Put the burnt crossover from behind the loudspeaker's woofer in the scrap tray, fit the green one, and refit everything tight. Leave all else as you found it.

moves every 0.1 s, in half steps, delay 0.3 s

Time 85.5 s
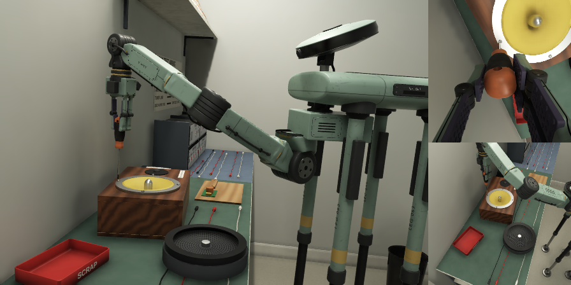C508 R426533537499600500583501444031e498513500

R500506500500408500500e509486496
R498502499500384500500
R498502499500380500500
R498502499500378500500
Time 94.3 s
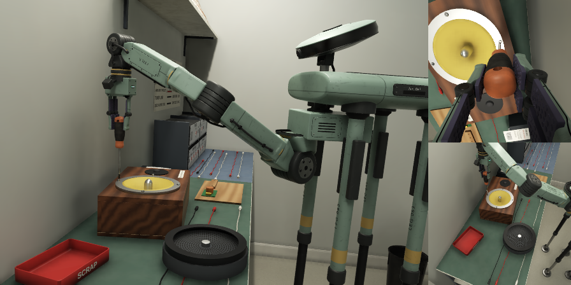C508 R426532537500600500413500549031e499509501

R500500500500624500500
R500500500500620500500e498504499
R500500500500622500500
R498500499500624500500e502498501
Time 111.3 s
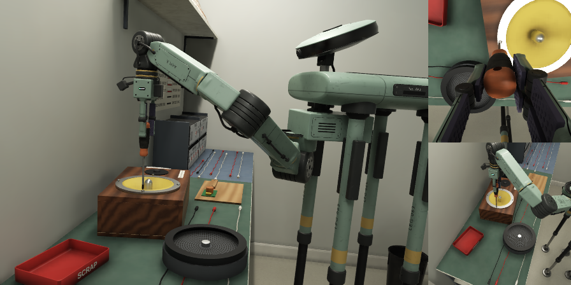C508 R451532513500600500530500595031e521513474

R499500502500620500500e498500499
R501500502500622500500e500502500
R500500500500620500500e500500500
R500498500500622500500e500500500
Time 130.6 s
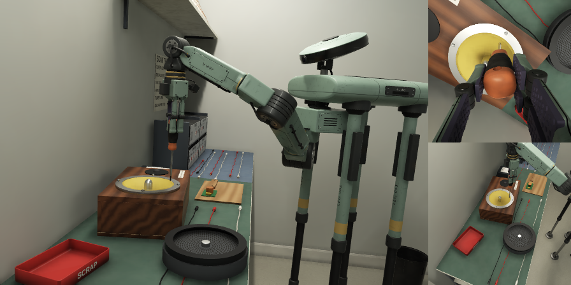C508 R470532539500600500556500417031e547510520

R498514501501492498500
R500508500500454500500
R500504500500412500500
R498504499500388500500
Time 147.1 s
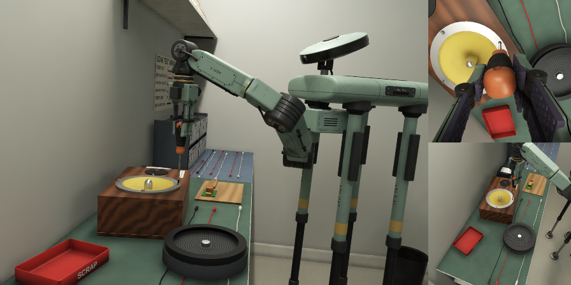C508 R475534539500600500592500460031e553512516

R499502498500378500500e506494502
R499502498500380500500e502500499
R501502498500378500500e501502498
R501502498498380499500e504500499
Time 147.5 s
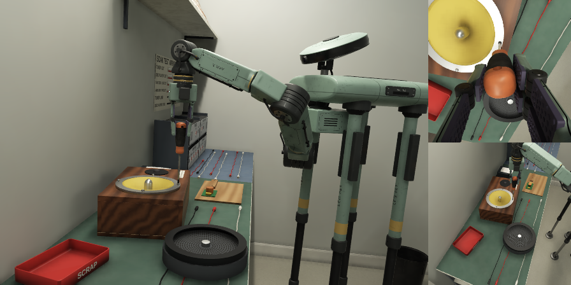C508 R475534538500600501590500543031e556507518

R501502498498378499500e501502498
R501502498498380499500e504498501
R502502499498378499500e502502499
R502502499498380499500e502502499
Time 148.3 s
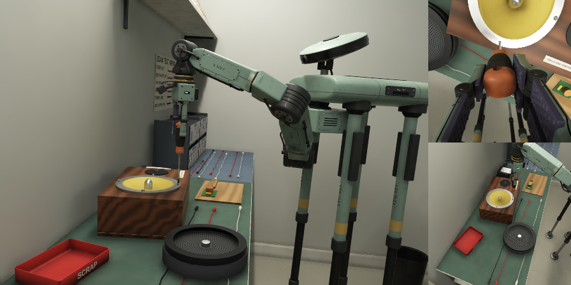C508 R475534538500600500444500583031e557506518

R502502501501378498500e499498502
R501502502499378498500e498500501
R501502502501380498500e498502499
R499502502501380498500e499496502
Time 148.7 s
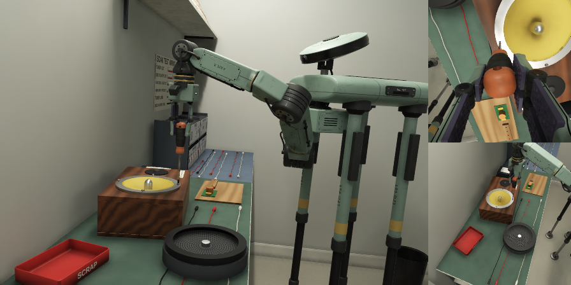C508 R475534538499600500401499511031e557506518

R499502502501386498500
R499502502501426498500
R502502501500470500500
hold
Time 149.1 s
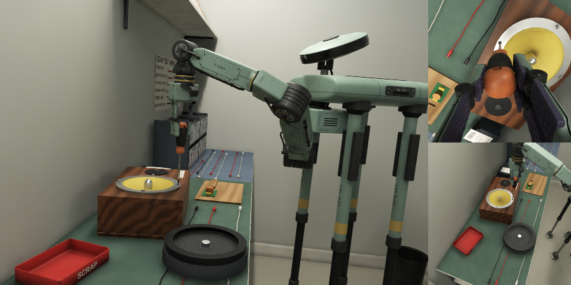C508 R475534538500600500419500441031e557506518

R500502500501500498500
hold
hold
R500494500
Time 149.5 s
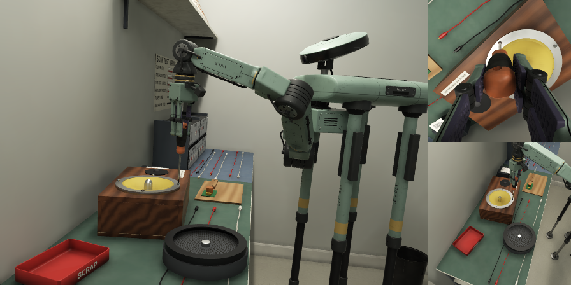C508 R475534538500600500435500424031e559503520

R500488500501510498500e492506500
R500488500500548500500e485518494
R500494500500592500500e481532485
R501500498500616500500
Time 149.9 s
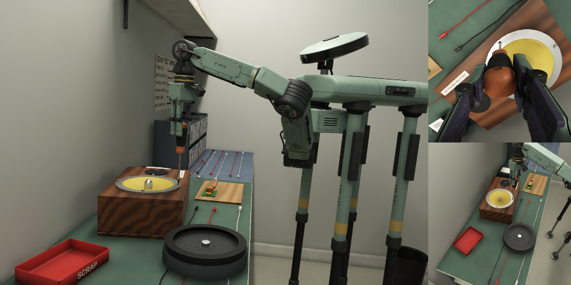C508 R475533538500600500433500425031e558503520

R501500498500622500500
R501502498500620500500
R499500498500620500500e489518495
R498500499500620500500e496504501
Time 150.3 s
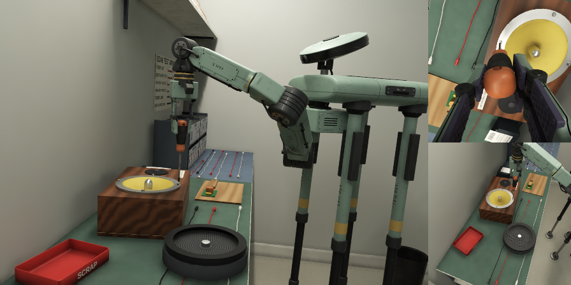C508 R475532538500600500401500489031e554510517

R498498499498620499500e499498502
R498500499500622500500e498500499
R498500499500622500500e498502499
R498500499500620500500e500502500
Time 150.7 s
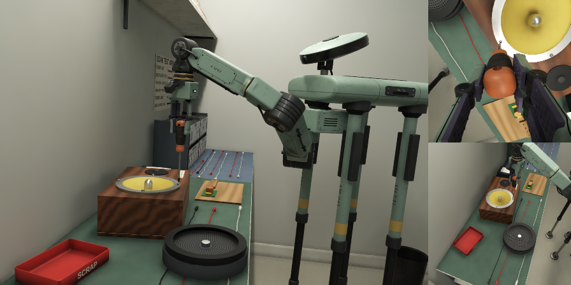C508 R475532538500600500426500567031e552512516

R498500501500624500500e500500500
R498500501500622500500e500500500
R499500502500622500500e500502500
R499500502500622500500e500502500
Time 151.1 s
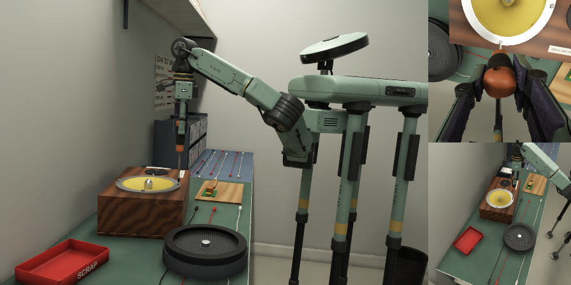C508 R475532538500600500503500600031e552513516

R499498502500620500500e500500500
R499500502500622500500e500500500
R501500502500620500500e500500500
R501500502500622500500e500500500
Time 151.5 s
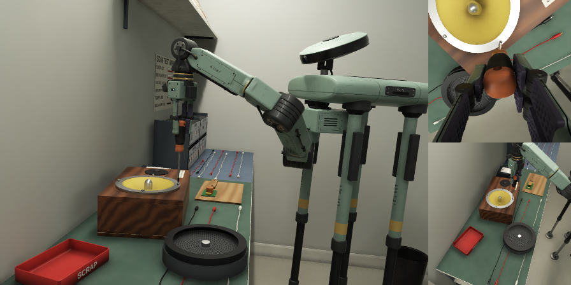C508 R474532538500600500570500571031e552513516

R502498501500622500500e500500500
R502500501500620500500e500500500
R502502501501614498500e500500500
R500506500500572500500
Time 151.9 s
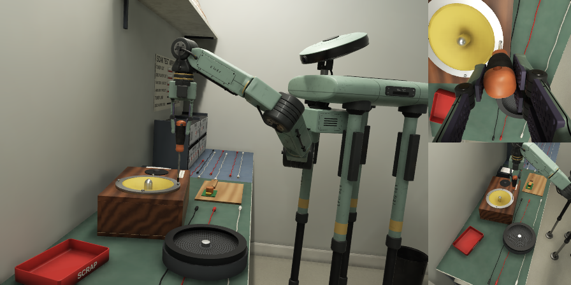C508 R475532539499600500599501484031e552513516

R500512500500522500500
R500510500500458500500
R498504499500408500500e518470509
R498502499500380500500
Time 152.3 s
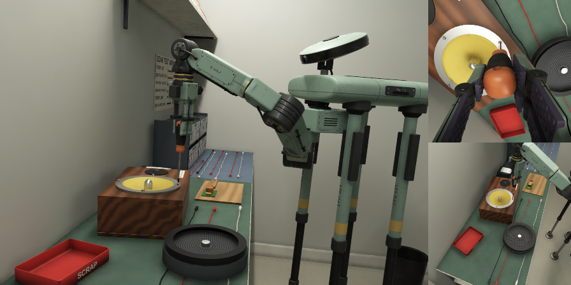C508 R475533539500600500577500436031e552514515

R498502499500376500500
R499502498500376500500e510482509
R499502498500376500500e505492503
R499502498500378500500e502500501
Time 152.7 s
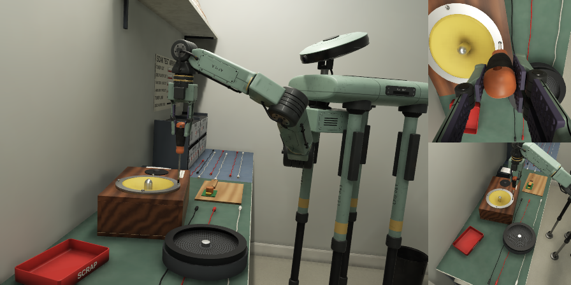C508 R475534538500600500600500504031e556507518

R501502498500378500500e501502498
R501502498498376499500e502502499
R501502498498374499500e501504498
R501502498498376499500e501502498
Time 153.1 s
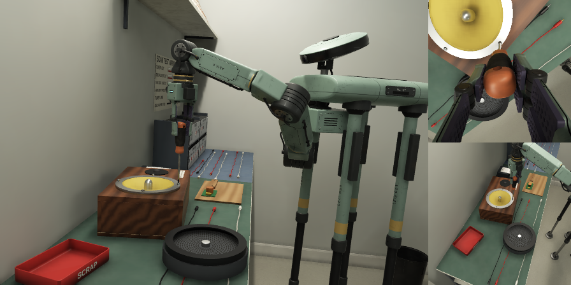C508 R475534538500600501562500579031e556506518

R502502499498376499500e502498501
R502502499498378499500e502500499
R502502499498376499500e503496503
R502502499500376500500e500500500
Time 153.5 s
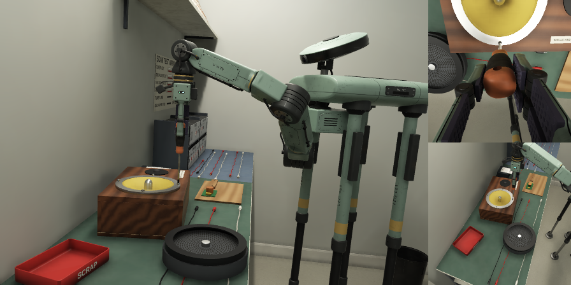C508 R475534538500600500490500599031e556507518

R502502499500384500500
R502502501501424498500
R500502500499470498500e499496504
hold
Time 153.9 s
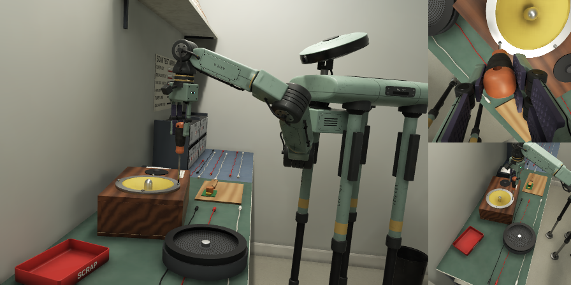C508 R475534538499600500412499548031e557506518

hold
R501496498
R501488498
R500482500
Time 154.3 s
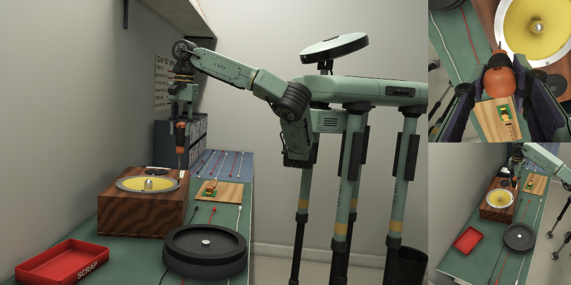C508 R475534538500600500406500535031e557505519

R504480499501504502500
R518474488510524515500
R533472478521546529500
R539488488526560540500
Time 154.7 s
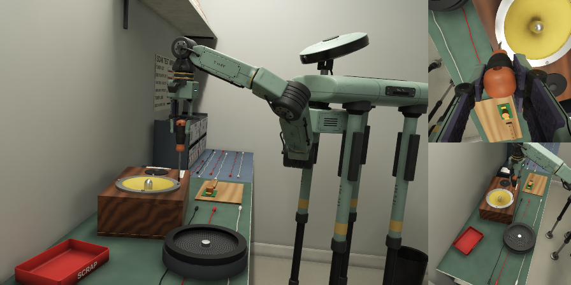C508 R475531538500600500407500536031e557504520

R533510509525566546500
R525528523520566549500
R522536527517562552500
R522542527513558558500
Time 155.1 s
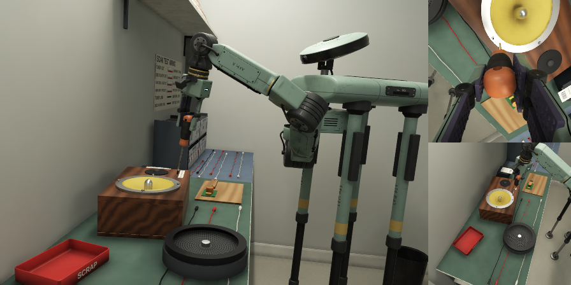C508 R481528536481597516425475562031e568512512

R519548528510556563500
R516556533505552566500
R511560536503550567500
R508564539500544570500
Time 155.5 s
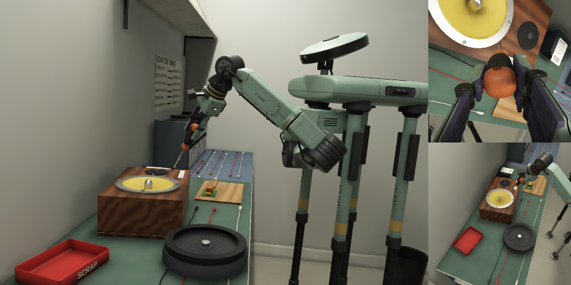C508 R486537542454579541481446582031e582546499

R504570545497540574500e513706551
R500572548495532573500
R495574550492528575500
R491578556490522576500e527664615
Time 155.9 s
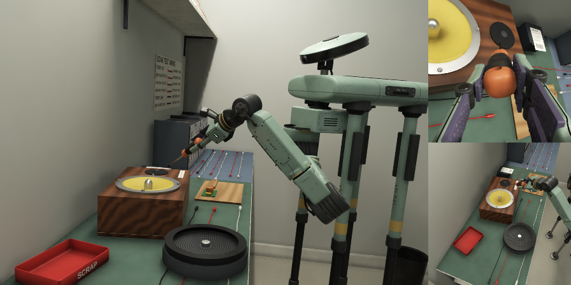C508 R488550550437551558534451580031e587585504

R488580559489518578500e545638624
R489574549490510559500e534606619
R491570535493506542500e510588617
R493552519494504521500
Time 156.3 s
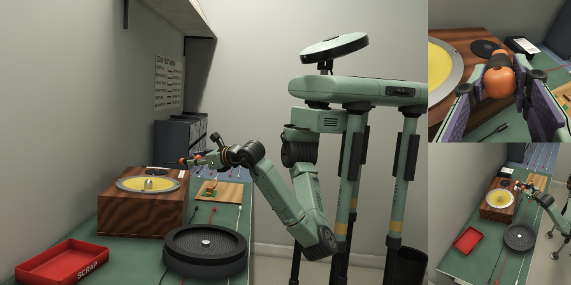C508 R487564560429522567563479575031e589614521

R498534508498502508500
R500516500
hold
R501502498
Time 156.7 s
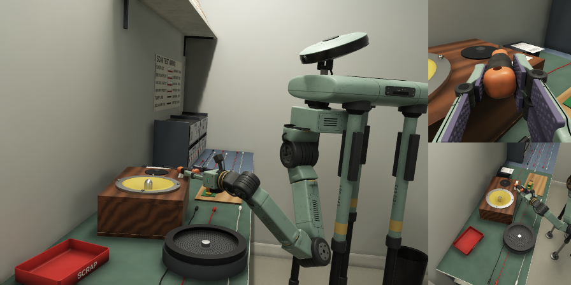C508 R485576566428505569569500573031e593633544

hold
R500500500500500500519
hold
hold
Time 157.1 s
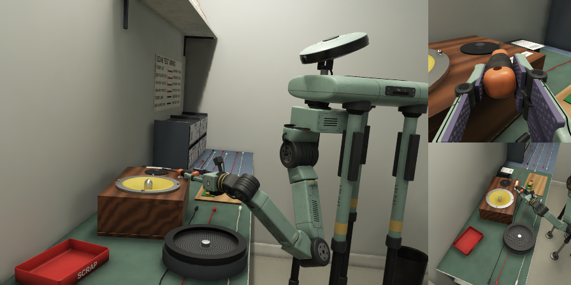C508 R485578566428506569569500572031e593634546

hold
hold
hold
hold
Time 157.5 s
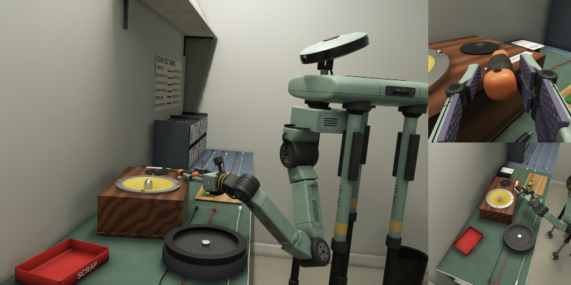C508 R485578566428506569569500572050e593634546

hold
R503470495499500498500
R506444493493500494500
R502444499479500480500
R496464507466500464500
R491474512458500456500
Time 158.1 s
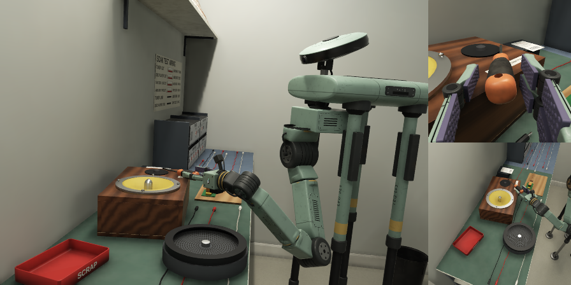C508 R485572565428509569569500572050e593629538

R489478511456500455500
R489480509456500455500
R490480508454500454466
R488480507451504460500
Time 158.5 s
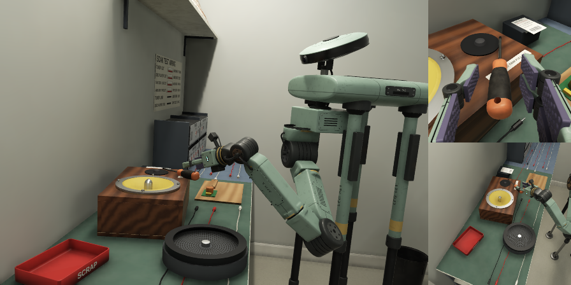C508 R484566567436546562569500572050e588598510

R482482505449514467500
R471490500445540487500
R458500495445568506500
R451508491448584515500
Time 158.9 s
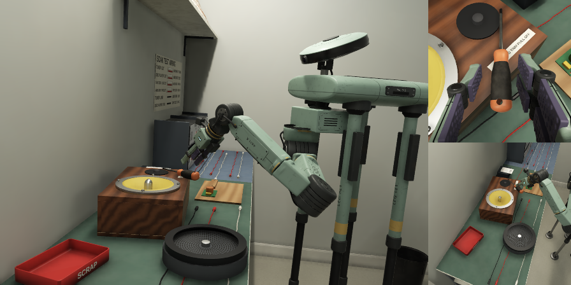C508 R481562568456580542572504569035e571562500

R449508490450590516500
R451508491453592512500
R453506491457594507500
R451508491459598506500e442446532
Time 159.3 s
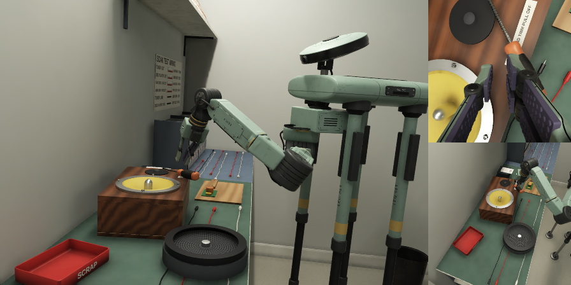C508 R472563567470591529595526516016e555552504

R449508490462598502500e456420534
R451508491465598501500e455428537
R451508491468600497500e451440543
R453514491473598493500e444462547
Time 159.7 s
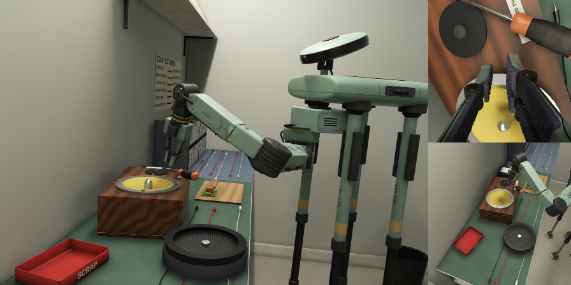C508 R462564565483597518581524446016e542541510

R453514491475594491500e450458549
R462512494482578491500e457466544
R472508495488558492500
R486506496495532497500
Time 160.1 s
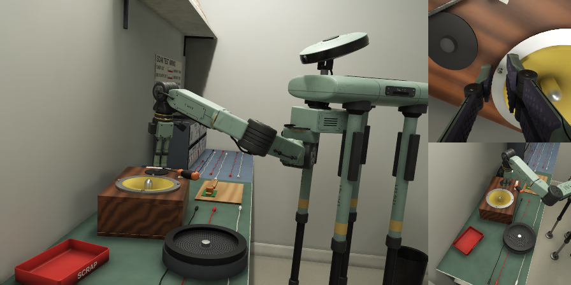C508 R453566563495600507535508407016e534533517

hold
R500500500
hold
R500502500
